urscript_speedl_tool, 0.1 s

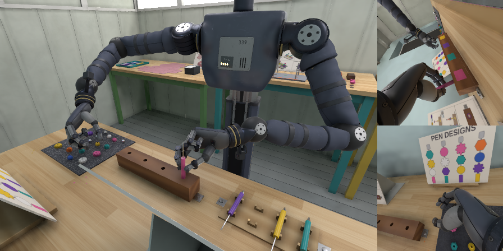R -315 327 548, 61 67 -42, -63 10 -77, 32, tips 15 23 124, 24 70 125, 6 70 125, -10 40 66, -21 39 60. L -18 324 409, -57 25 -78, 82 13 -56, 6, tips 15 -36 124, 24 -57 125, 7 -58 125, -10 -43 56, -22 -41 51. Base. Camera 407, -1 46 89, 100 3 0

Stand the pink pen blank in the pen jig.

speedl(in_tool([0.000, 0.000, 0.000, 0.00, 0.00, 0.00]), a=5) # right
rq_move(171) # right
set_thumb([0.000, 0.000, 0.000]) # right
set_index([0.000, 0.000, 0.000]) # right
set_middle([0.000, 0.000, 0.000]) # right
set_ring([0.000, 0.000, 0.000]) # right
set_little([0.000, 0.000, 0.000]) # right
speedl(in_tool([0.020, -0.011, -0.008, -0.03, -0.18, 0.22]), a=5) # left
rq_move(255) # left
set_thumb([0.000, 0.000, 0.000]) # left
set_index([0.000, 0.000, 0.000]) # left
set_middle([0.000, 0.000, 0.000]) # left
set_ring([0.000, 0.000, 0.000]) # left
set_little([0.000, 0.000, 0.000]) # left
set_base([0.000, 0.000, 0.00])
